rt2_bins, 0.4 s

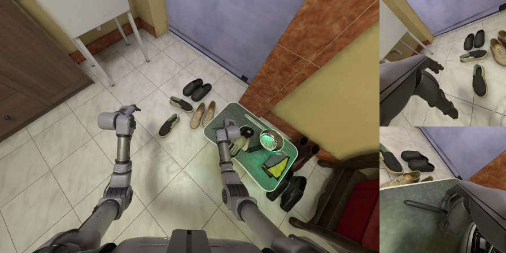R 549 -242 277, 1 0 -100, 98 -20 1, 1, tips 15 33 108, 22 55 110, 5 43 68, -11 40 60, -27 38 55. L 528 330 454, 0 0 -100, -100 0 0, 96, tips 15 12 123, 26 -105 124, 5 -106 125, -11 -40 66, -27 -38 59. Base. Camera 216 1 1143, 36 1 -93, 3 -100 0

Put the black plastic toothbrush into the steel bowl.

0 128 128 152 128 128 128 255 128 128 128 128 128 128 128 128 125 128 129 127 128 129 127 128 128 128 128 128 128 0 128 128 128 128 128 128 128 128 128 128 128 128 128 128 128 128 128 128
